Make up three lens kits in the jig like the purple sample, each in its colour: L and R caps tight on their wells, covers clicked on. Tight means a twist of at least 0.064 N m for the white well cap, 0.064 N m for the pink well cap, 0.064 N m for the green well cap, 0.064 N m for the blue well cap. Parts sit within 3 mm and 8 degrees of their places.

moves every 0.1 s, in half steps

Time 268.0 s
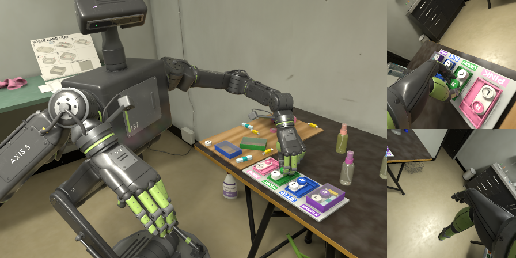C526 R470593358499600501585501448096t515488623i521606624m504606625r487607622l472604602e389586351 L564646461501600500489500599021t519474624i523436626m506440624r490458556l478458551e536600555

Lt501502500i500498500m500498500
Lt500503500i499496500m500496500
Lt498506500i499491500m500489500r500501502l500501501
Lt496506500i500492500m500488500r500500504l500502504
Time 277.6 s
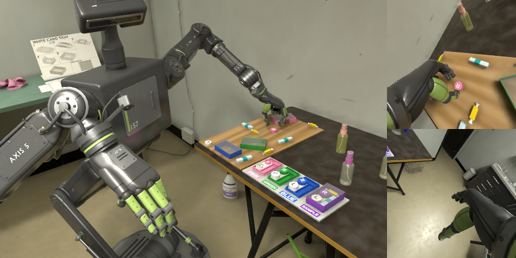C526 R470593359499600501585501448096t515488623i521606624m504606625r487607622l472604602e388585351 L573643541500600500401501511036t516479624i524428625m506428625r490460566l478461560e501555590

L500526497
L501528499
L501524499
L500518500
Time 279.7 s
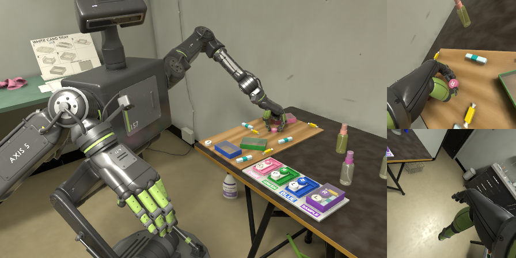C526 R470593359499600501585501448096t515488623i521606624m504606625r487607622l472604602e388585351 L573649541501600499401501511022t516470623i523433624m506433624r490460559l478460553e503559589

Li499505499m500505499l500499498
L500492500
L500482500t501491498r500499499l500499499
L501468499
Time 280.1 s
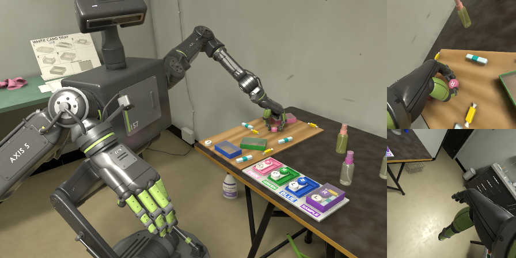C526 R470593359499600501585501448096t515488623i521606624m504606625r487607622l472604602e388585351 L573647541501600499401501511022t515470623i523434625m506433625r490459557l478458552e503558589

L500460497
L499458493t501490497r500499499
L494458483
L486466455
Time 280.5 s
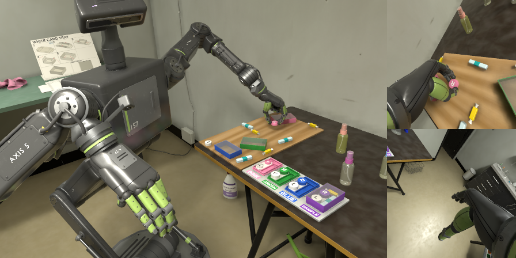C526 R470593359499600501585501448096t515488623i521606624m504606625r487607622l472604602e388585351 L573639539501600499401501511022t516470623i523434625m506433625r490458556l478458551e500554590

L476476422
L466488390
L460496370
L456500360
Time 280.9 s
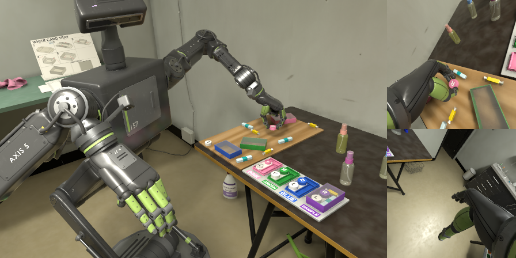C526 R470593359499600500585501448096t515488623i521606624m504606625r487607622l472604602e388585351 L566636518501600499401501511022t516470623i523433625m506433625r490458556l478458551e509565588

L456502360
L456508366
L457514373501500501500
L466518396
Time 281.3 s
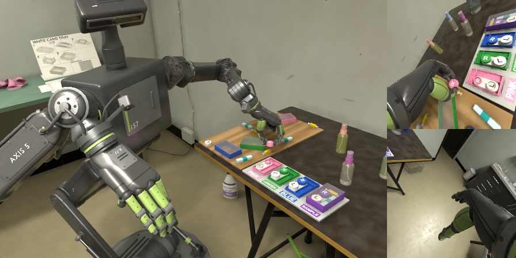C526 R470593358499600500585501448096t515488623i521606624m504606625r487607622l472604602e388585351 L557637489501600499401501511022t516470623i523433625m506433625r490458556l478458551e528594570

L473520422e541564414
L481522453e521536448
L491520477
L497516494
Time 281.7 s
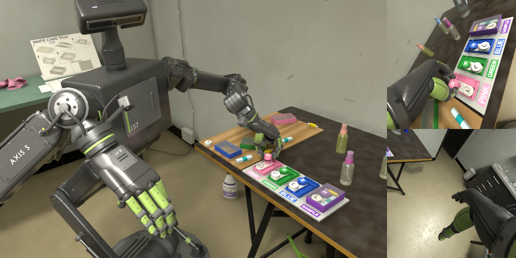C526 R470593358499600501585501448096t515488623i521606624m504606625r487607622l472604602e389586351 L553642477501600500401501511022t516470623i523433625m506433625r490458556l478458551e533605557

L500508500
hold
L499500501
hold
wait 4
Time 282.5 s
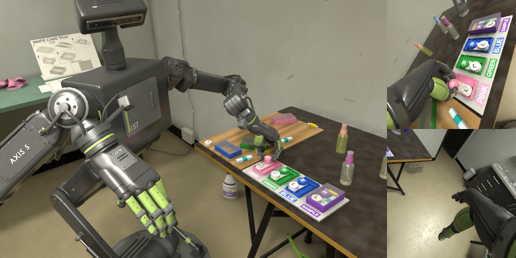C526 R470593358499600501585501448096t515488623i521606624m504606625r487607622l472604602e388586351 L553643477501600499401501511022t516470623i523433625m506433625r490458556l478458551e533605557

L500498503
hold
hold
hold
L501504501
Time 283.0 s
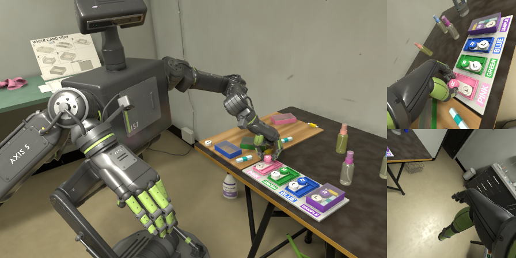C526 R470593358499600501585501448096t515488623i521606624m504606625r487607622l472604602e388586351 L553643478501600499401501511022t516470623i523433625m506433625r490458556l478458551e533605557

L501508501
L500510503
L500510503
L501508501
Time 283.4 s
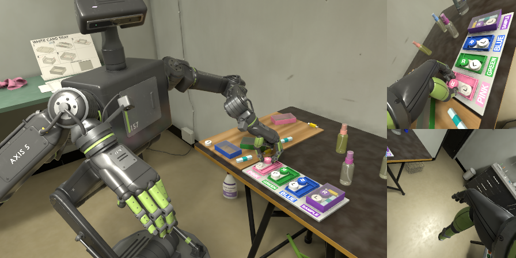C526 R470593358499600501585501448096t515488623i521606624m504606625r487607622l472604602e388586351 L553645478501600499401501511022t516470623i523433625m506433625r490458556l478458551e532605558

L500506500
hold
hold
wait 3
L501502501500534500500t502487497i499507499m500507498
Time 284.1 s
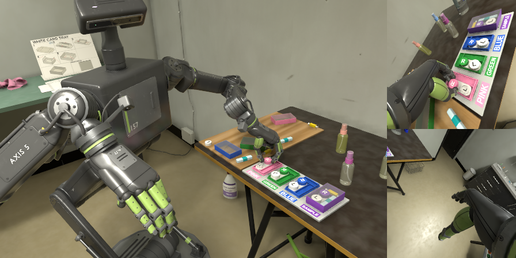C526 R470593358499600501585501448096t515488623i521606624m504606625r487607622l472604602e388586351 L553646478501600499401501511022t516470623i523434625m506433625r490458556l478458551e532606558

L500502500501570501500t502486496m500508497
L499500501501594501500
L500500500500606500500t500485496e475428562
L501500501497598500500
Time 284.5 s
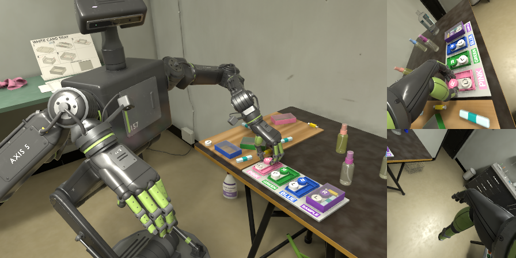C526 R470593358499600501585501448096t515488623i521606624m504606625r487607622l472604602e388586351 L553646478501600501426500567021t517470624i523434625m506434624r490458556l478458551e528594570

L501500501497584500500
L501500499499578501500
L501498499499576501500
L501498499497576500500t500486495m500506498
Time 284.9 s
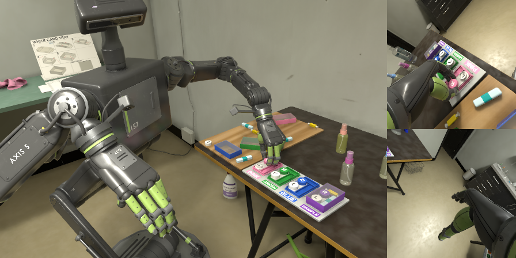C526 R470593358499600501585501448096t515488623i521606624m504606625r487607622l472604602e388586351 L553646478500600501477500597021t517470624i523434625m506434624r490458556l478458551e527589573

L500498500499558499500t500493498i500503499m500503499
L499498499499528499500t500501500i500499500m500499500
Lt500502500i500498500m500498500
Lt500503500i500496500m500496500
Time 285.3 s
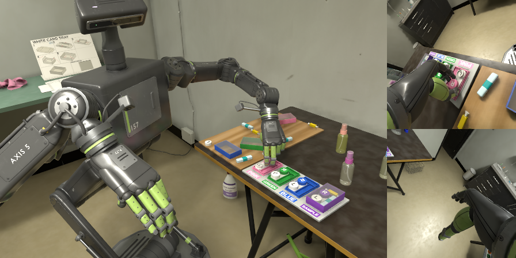C526 R470593358499600501585501448096t515488623i521606624m504606625r487607622l472604602e388586351 L553646477501600500503500600024t517472624i523433625m506433624r490458556l478458551e528590571

hold
Li500498500m500499500
hold
hold
